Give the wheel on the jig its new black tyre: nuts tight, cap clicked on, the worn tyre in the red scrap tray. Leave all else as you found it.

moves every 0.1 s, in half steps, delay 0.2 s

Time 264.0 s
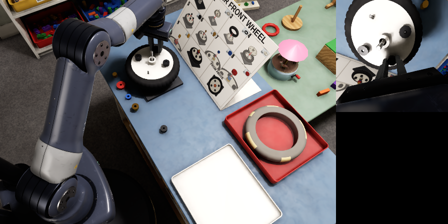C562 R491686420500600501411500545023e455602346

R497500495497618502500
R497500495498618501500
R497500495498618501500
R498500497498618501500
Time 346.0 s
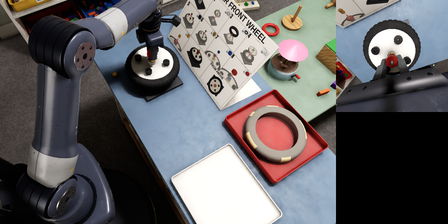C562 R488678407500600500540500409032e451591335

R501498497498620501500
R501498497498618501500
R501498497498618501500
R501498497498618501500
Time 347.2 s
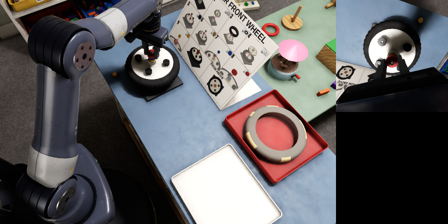C562 R488678406500600500417500556032e451591335

R503498498499620498500
R503498498497620499500
R502498496497620499500
R502498496497620499500
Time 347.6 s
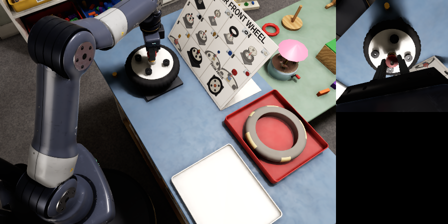C562 R488679407500600501491499600031e451591335

R502498496497618499500
R502498496497618499500
R502498496498620501500
R502498496498618501500
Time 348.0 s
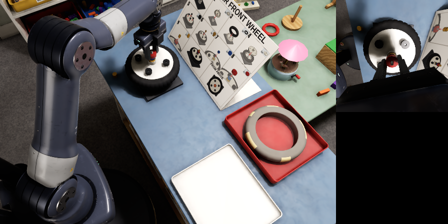C562 R488679407500600501564499577031e451591335

R502498496498610501511
R502498496498570501500
hold
R498498497500504500500
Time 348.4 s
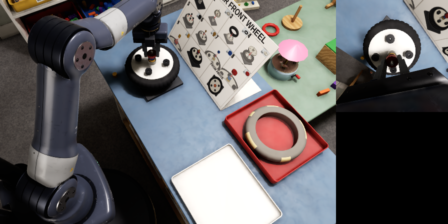C562 R488679407500600501599500490031e451591335

R498498497500492500500
R499498498500450500500
R499500498501406502500
R499498498501384502500
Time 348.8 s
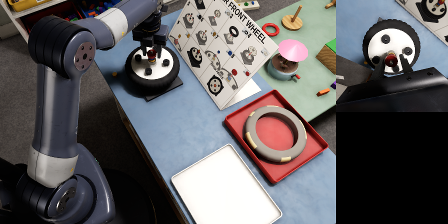C562 R488678406500600500598500479042e451591335

R501498497502382499500
R501498497502380499500
R501498497501380502500
R501498497501380502500
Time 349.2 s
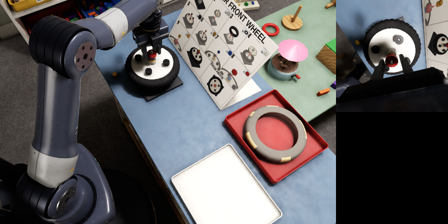C562 R488679407500600500583500555042e451591335

R499498498502382499500
R499498498502382499500
R499498498500380500500
R501498497501378502500
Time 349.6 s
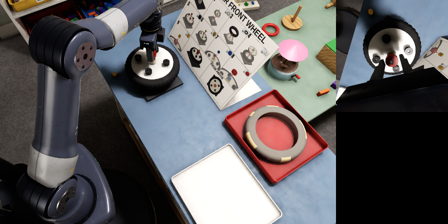C562 R488679407500600500509500600042e451591335

R499498496501380502500
R499498496500380500500
R501498497502382499500
R499498498503380501500
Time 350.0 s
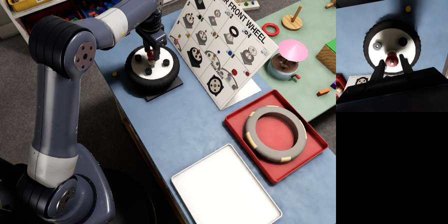C562 R488679406500600500428499569042e452591335

R501498497500382500500
R501498497500380500500
R499500498500382500500
R499498498503380501500
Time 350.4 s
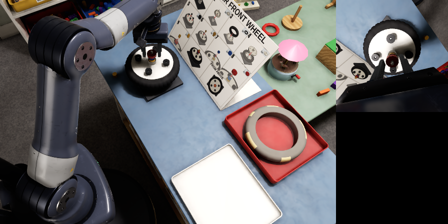C562 R488678406500600500401500488042e452591335

R499498498503382501500
R501498497502382499500
R501498497502380499500
R501498497500380500500
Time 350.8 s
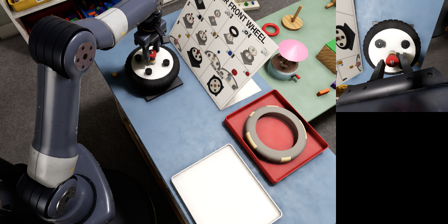C562 R488679407500600501446500416042e452591335

R501498497500390500460
R499498498500430500460
R499498498502474499463
R499498496
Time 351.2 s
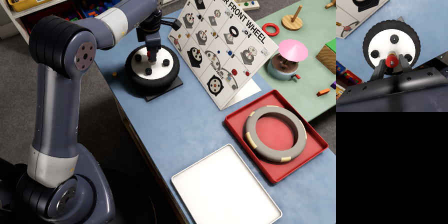C562 R488679407500600500530500405037e452592335

hold
hold
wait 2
R499498496500548500500
R499498496500592500500
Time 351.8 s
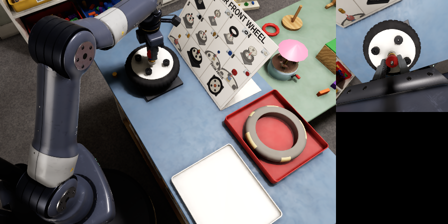C562 R488679407500600500541500409032e451591335

R499498496500608500500
R499498496500610500500
R499498498498610501500
R499498498498610501500
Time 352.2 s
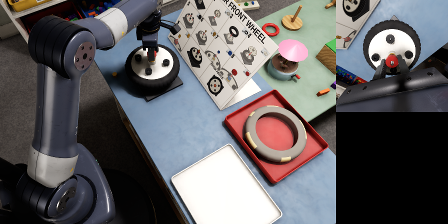C562 R488679407500600500499500400032e451591335

R499498498498610501500
R499498498498610501500
R501498497498608501500
R501498497498610501500
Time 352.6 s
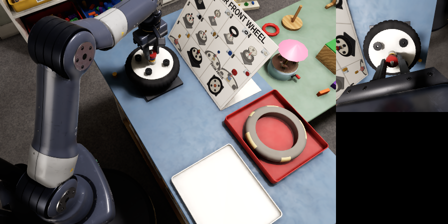C562 R488679406500600501419501441032e451591335

R502498499498610501500
R502498499498610501500
R502498499498608501500
R502498499500606500500
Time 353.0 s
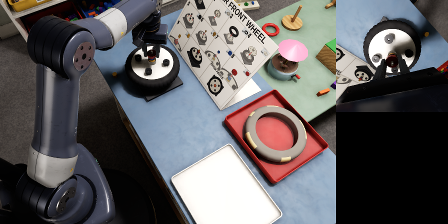C562 R488679406500600500402500519032e451591335

R502498499500586500500
R503498498500568500500
R503498498500556500500
R503498498500556500500
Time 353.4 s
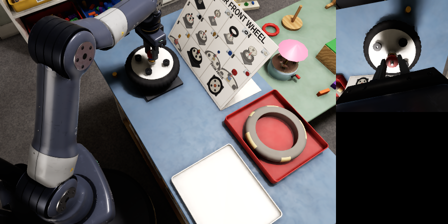C562 R488679406500600500441500581032e451591335

R503498498500556500500
R503498498500556500500
R503498498500554500500
R503496498499554498500
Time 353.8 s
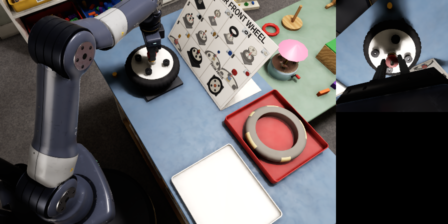C562 R488679407500600500479500598032e451591335

R503496498499540498500
R503496498499528498500
R502496496500522500500
R499498498500492500500
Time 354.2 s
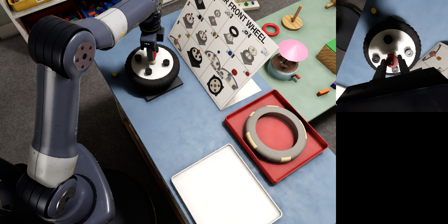C562 R488679407500600501514499599032e451591335

hold
hold
hold
hold
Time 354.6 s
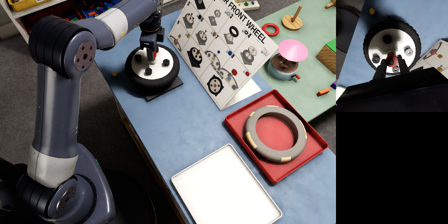C562 R488679407500600501516499599032e452591335

R499498498500498500516
R499496498
R498486497
R498474497499498498489
R491464497
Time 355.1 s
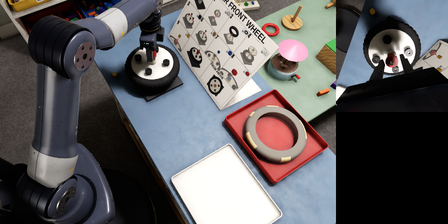C562 R488678407500600500516500599048e451591335

R479464497500494500500
R457486497501482502500
R433514496500472500500
R416536496500462500500
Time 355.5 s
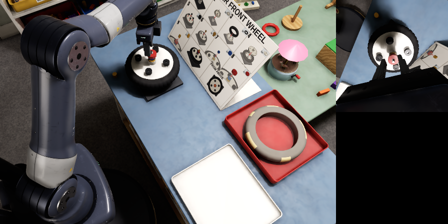C562 R484672407500600500512500599034e449589333

R406548495500454500500
R407556497500450500500
R408562496501450502500
R422566494501454502500
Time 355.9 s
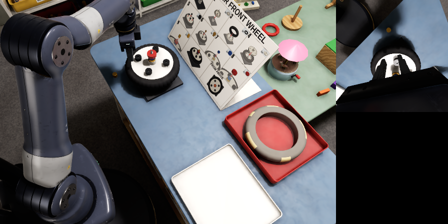C562 R466681406501600500481500598034e442587332

R435572495500458500500
R458566499500472500500
R482552498501488502500
R496532498501496502500
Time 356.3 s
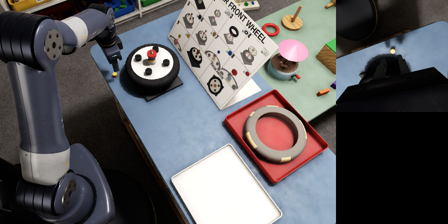C562 R451694406501600500453500588034e436588336

R501518497
hold
hold
hold
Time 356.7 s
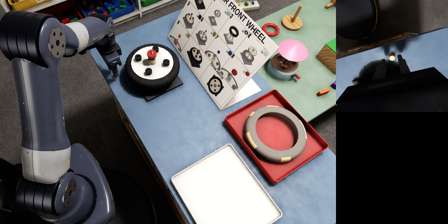C562 R449702406500600500448500585034e436591340

hold
R502506499
R502514499
R502522499500502500500
R502524499
R502520499
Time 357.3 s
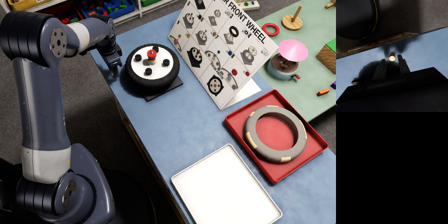C562 R449704406500600500448500585034e436592341

R500514500
hold
hold
R501498497500500500466
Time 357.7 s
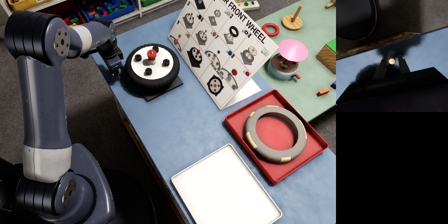C562 R449708406500600500449500586034e437594343

hold
hold
hold
hold
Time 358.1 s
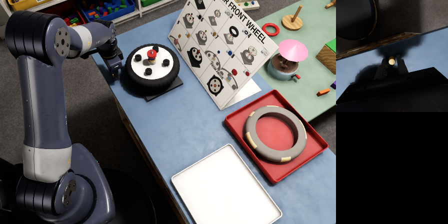C562 R449709406500600500449500586023e437594343

hold
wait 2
R499488498
R501474497
R503450498
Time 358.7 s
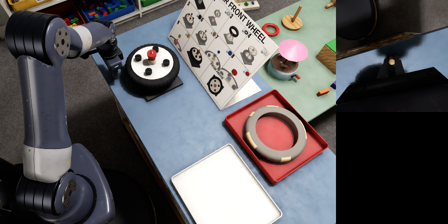C562 R449709406500600500449500586017e437594343

R512430499
R529418500
R547416498
R564420499
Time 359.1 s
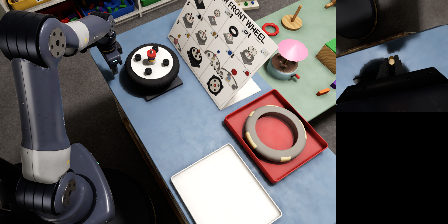C562 R450699406500600500449500586017e437590339

R574428499
R582434501
R584440500
R585446499
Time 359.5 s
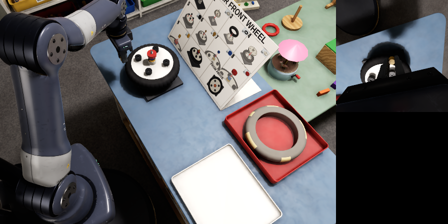C562 R461684406500600500449500586017e441587333

R581456499
R565474500
R548488500
R527504497
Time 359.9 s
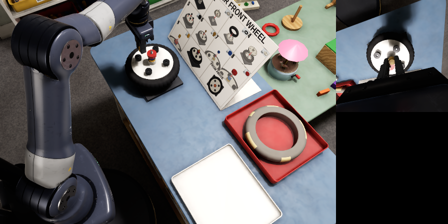C562 R481670407500600500449500586017e447588332

R509510496
R501508497
R499502498
hold
